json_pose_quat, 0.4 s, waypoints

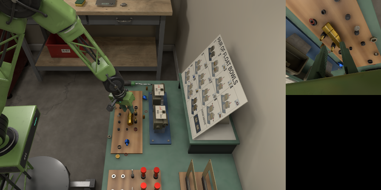R 695 95 951, 27 1 -96, -86 46 -23, 31. Base. Camera 706 -615 1866, 5 66 -75, 100 -7 1
{"arm": {"position": [0.695, 0.095, 0.951], "rotation": [0.120, -0.517, 0.845, -0.065], "gripper": 0.031}, "base": [0.000, 0.000, 0.000]}

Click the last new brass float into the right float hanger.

{"arm": {"position": [0.686, 0.097, 0.927], "rotation": [0.217, -0.675, 0.696, -0.110]}}
